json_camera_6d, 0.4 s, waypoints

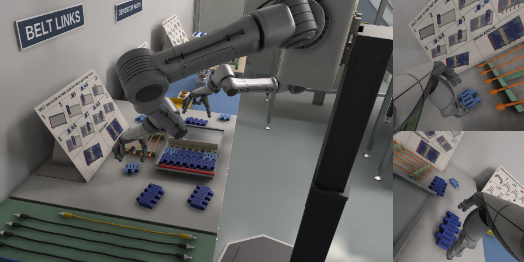R 1 -85 1545, -8 87 49, -94 -23 26, 104, tips 9 -10 133, 26 112 135, 7 113 135, -11 43 71. L -236 96 1188, -11 87 48, 99 7 10, 60, tips 12 -12 134, 25 -89 135, 7 -90 136, -11 -44 71. Base. Camera 729, 6 -87 -48
{"right": {"position": [0.001, -0.085, 1.545], "rotation": [-0.333, 0.437, -0.836, -0.940, -0.227, 0.256], "gripper": 0.104, "thumb": [0.009, -0.010, 0.133], "index": [0.026, 0.112, 0.135], "middle": [0.007, 0.113, 0.135], "ring": [-0.011, 0.043, 0.071]}, "left": {"position": [-0.236, 0.096, 1.188], "rotation": [-0.052, -0.487, 0.872, 0.992, 0.072, 0.100], "gripper": 0.060, "thumb": [0.012, -0.012, 0.134], "index": [0.025, -0.089, 0.135], "middle": [0.007, -0.090, 0.136], "ring": [-0.011, -0.044, 0.071]}, "base": [0.000, 0.000, 0.000]}

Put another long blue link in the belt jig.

{"right": {"position": [0.000, -0.077, 1.550], "rotation": [-0.333, 0.439, -0.835, -0.939, -0.231, 0.253], "gripper": 0.104, "thumb": [0.009, -0.010, 0.133], "index": [0.026, 0.112, 0.134], "middle": [0.007, 0.113, 0.135], "ring": [-0.011, 0.043, 0.071]}, "left": {"position": [-0.236, 0.095, 1.189], "rotation": [-0.052, -0.487, 0.872, 0.992, 0.072, 0.100], "gripper": 0.060, "thumb": [0.013, -0.012, 0.134], "index": [0.025, -0.089, 0.135], "middle": [0.007, -0.090, 0.136], "ring": [-0.011, -0.043, 0.071]}, "base": [0.000, 0.000, 0.000]}
